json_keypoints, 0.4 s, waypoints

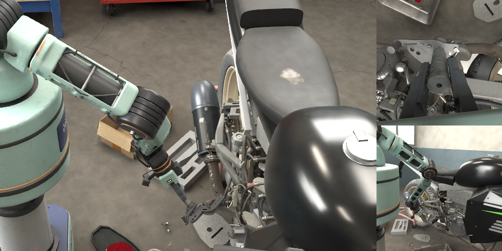R 507 46 350, 50 -27 -82, 1 95 -31, 23. Camera 298 -1186 1771, 12 74 -66, 99 -13 4
{"arm": {"points": [447.4, 78.5, 448.4, 507.2, 25.1, 356.6, 507.8, 66.3, 343.2]}}

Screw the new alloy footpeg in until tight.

{"arm": {"points": [446.2, 78.8, 448.0, 506.2, 19.6, 358.4, 506.9, 71.3, 341.3]}}
